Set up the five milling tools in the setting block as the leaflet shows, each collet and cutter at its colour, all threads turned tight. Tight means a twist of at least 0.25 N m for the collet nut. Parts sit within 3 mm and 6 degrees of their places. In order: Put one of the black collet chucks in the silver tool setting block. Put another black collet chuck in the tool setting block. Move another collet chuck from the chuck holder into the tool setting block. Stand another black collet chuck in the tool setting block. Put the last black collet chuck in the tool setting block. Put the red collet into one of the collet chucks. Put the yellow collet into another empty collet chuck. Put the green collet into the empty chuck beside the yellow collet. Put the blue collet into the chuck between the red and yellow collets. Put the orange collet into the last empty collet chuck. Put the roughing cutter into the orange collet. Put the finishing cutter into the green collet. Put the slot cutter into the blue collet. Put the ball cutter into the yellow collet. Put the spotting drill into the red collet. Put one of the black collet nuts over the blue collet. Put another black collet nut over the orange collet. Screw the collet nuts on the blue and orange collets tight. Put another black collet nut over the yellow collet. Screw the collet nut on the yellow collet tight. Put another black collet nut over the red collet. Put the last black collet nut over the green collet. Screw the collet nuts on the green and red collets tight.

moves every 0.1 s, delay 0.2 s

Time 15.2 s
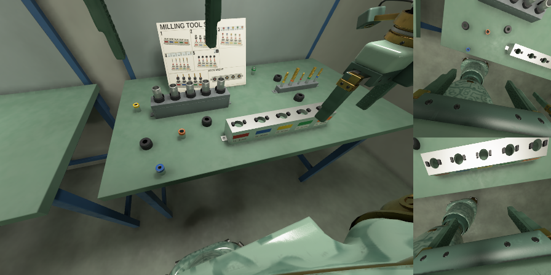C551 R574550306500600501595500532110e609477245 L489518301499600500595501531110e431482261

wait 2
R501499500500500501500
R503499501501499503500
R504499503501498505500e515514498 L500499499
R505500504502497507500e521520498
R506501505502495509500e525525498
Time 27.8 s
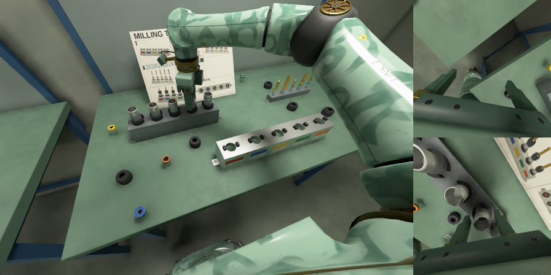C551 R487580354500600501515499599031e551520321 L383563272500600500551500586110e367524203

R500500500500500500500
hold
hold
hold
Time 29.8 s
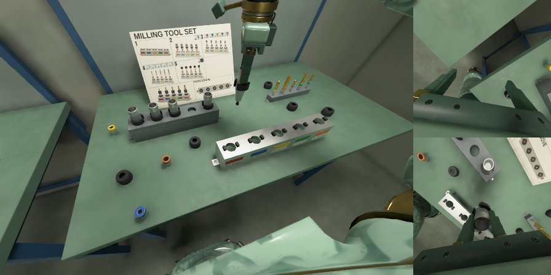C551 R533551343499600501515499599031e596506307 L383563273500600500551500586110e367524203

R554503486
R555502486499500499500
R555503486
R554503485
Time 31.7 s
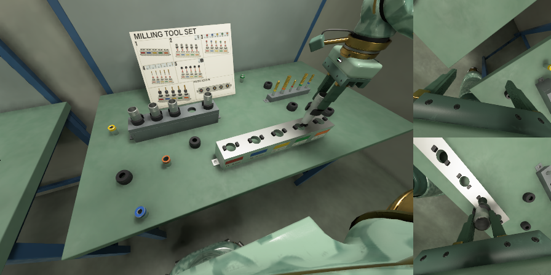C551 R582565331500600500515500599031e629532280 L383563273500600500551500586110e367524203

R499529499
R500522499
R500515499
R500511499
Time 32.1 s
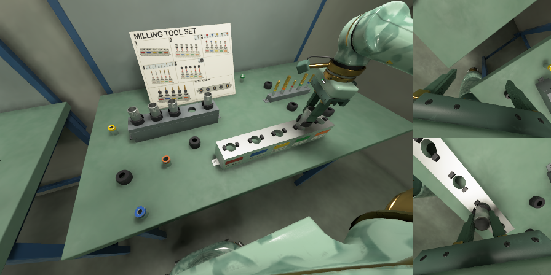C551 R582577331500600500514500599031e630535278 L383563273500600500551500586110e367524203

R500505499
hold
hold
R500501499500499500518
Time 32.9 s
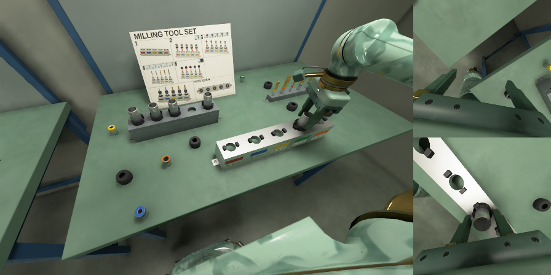C551 R582581331500600501513499599049e630536278 L383563273500600500551500586110e367524203

hold
R501490500
R500478500
R495465501500501500500
R489459504500502500500
R474468510500505500500
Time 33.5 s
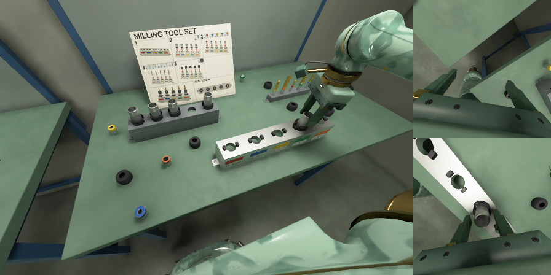C551 R582575331500600501513499599049e629534279 L383563273500600500551500586110e367524203

R460483514499507500504
R452496517499508500500e473471532
R450502517500508500500
R450503518501509500500
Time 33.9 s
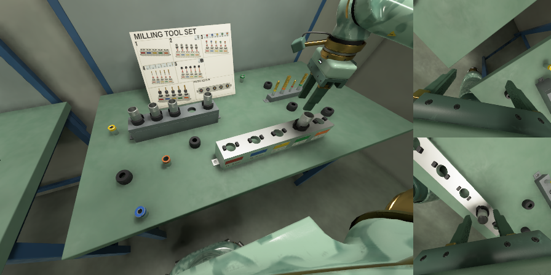C551 R569564336500600500521500598053e621523291 L383563273500600500551500586110e367524203

R450504517501509501500
R450505517501509501500
R450505518501509501500
R450504518501508501500
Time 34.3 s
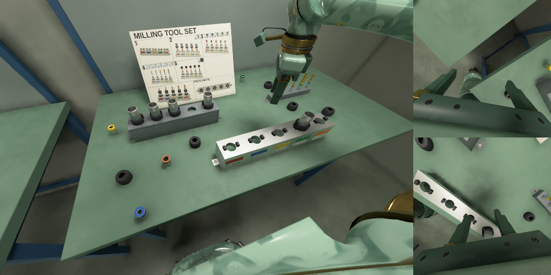C551 R548565343501600500533500594053e605514304 L383562272500600500551500586110e367524203

R450504518501508501500
R449504518501509501500
R450504518501509501500
R450504517501508501500
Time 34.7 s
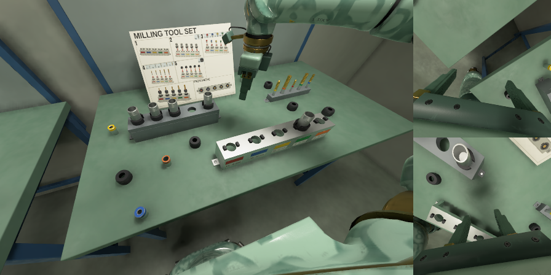C551 R527566351501600500545500590053e586511314 L383562272500600500551500586110e367524203

R453504516501508501500
R462504513501507501500
R473503510501504500500
R486501506501502500500
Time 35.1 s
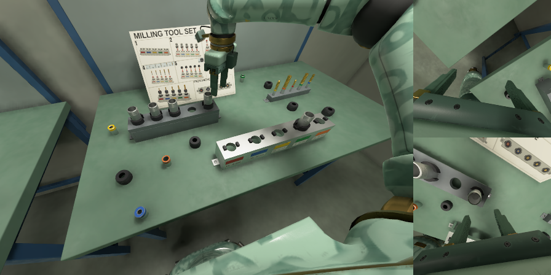C551 R507568358500600500555500583053e566511319 L383562272500600500551500586110e367524203

hold
hold
hold
hold
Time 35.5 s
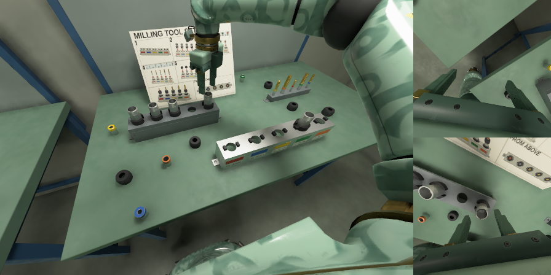C551 R502568360500600500558499582053e561512319 L383562272500600500551500586110e367524203

hold
hold
R501506498500500501500
R502512497
R502518498e503506502
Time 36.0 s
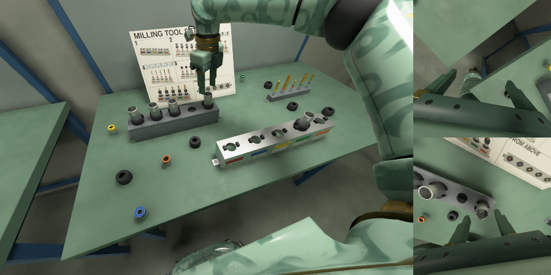C551 R502568360500600501558499582053e562513319 L383562272500600500551500586110e367524203

R501521498e502507502
R500520498
R500516499
R501508500
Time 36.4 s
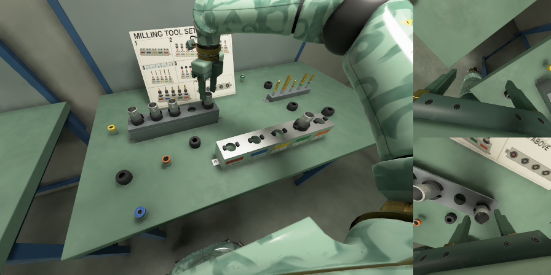C551 R502577359499600500558500582053e563516320 L383563272500600500551500586110e367524203

hold
hold
R500500500500500500460
R500500500500500500460
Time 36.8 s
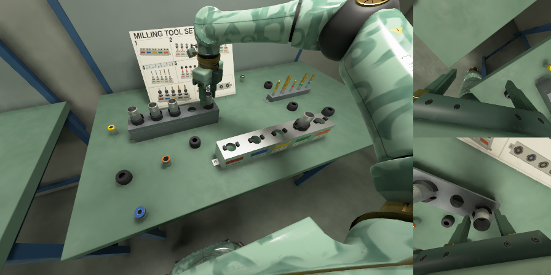C551 R502580359499600501558500582053e563517321 L383562272500600500551500586110e367524203

R500499499500500500460
R500499499501500500490
R500499499500500501490
R500499500500500501490
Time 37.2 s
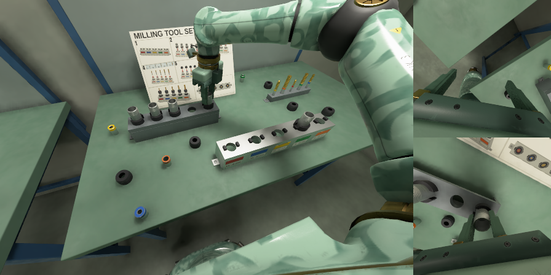C551 R502580359499600501558500582031e563517321 L383563272500600500551500586110e367524203

hold
hold
R500487500500500500500
R500474500
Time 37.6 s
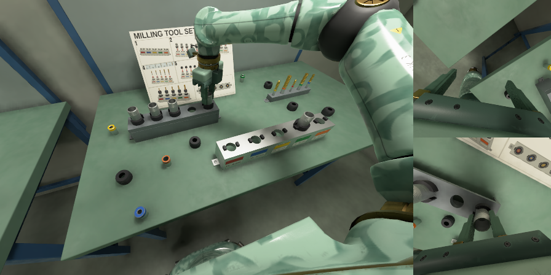C551 R502580360499600501558500582031e563517321 L383562272500600500551500586110e367524203

R500458499
R500449499
R500454499
R500468500500500499500
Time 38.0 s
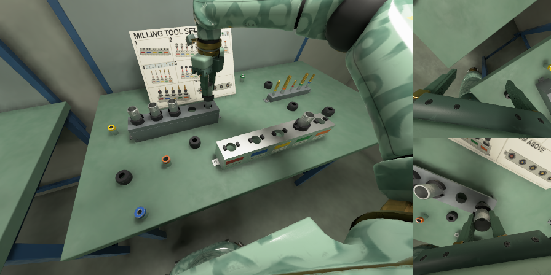C551 R502565359499600501558500582031e563510318 L383562272500600500551500586110e367524203

R500484500
R500493500
R500497499
hold
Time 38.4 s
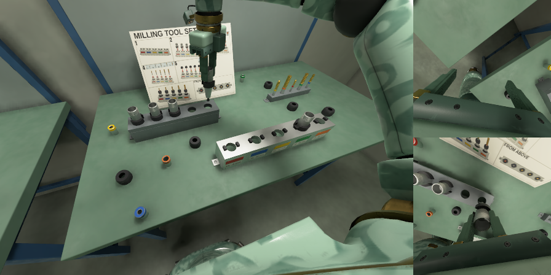C551 R502557360500600500558500582031e561507317 L383563272500600500551500586110e367524203

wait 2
B500498496
B499494485
B497488470
B495481456
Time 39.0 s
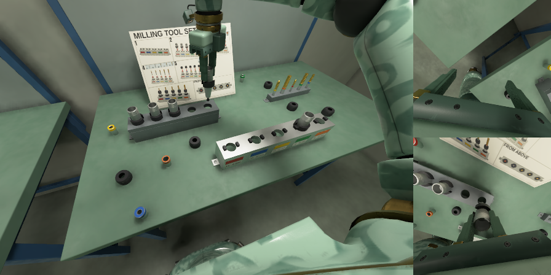C551 R502557359500600500558500582031e563507317 L383563272500600500551500586110e368524204

B493476443
B492473434
B491471429
B491470428
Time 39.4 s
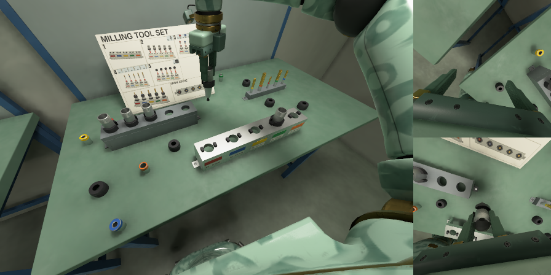C551 R502557359500600500558500582031e566507316 L383563272500600500551500586110e369524207

B492471431
B493474437
B494478448
B495483461
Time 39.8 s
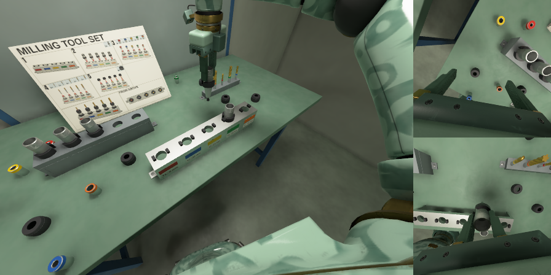C551 R502557359500600500558500582031e564507316 L383562272500600500551500586110e368524206

B497490477
hold
hold
hold
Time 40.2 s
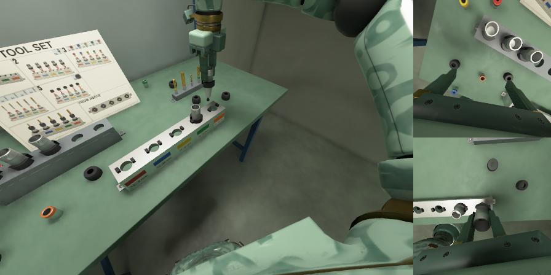C551 R502557359499600500558500582031e560507317 L383562272499600500551500586110e366524203

hold
hold
hold
hold
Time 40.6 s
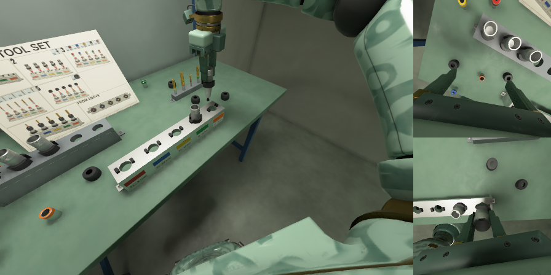C551 R502557359500600500558500582031e561507317 L383562272500600500551500586110e367524203

R502500497500494500500
R505502496500487500500
R508504494500479500500
R510505492500473500500
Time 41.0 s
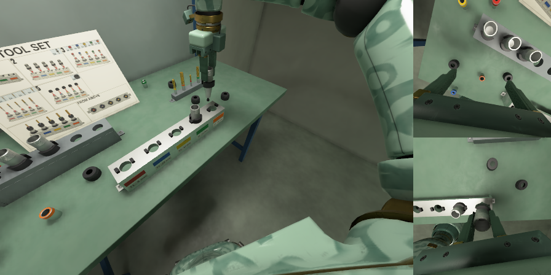C551 R503558359500600501552500585031e562508317 L383563272500600500551500586110e367524203

R509505493500476500500
R506503495500483500500
R503500497500491500500
R501498498
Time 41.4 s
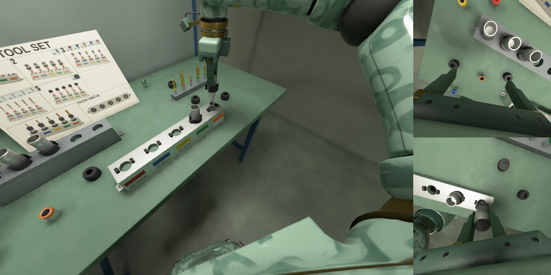C551 R506561357500600501521499598031e568511318 L383562272500600500551500586110e367524203

hold
hold
hold
hold
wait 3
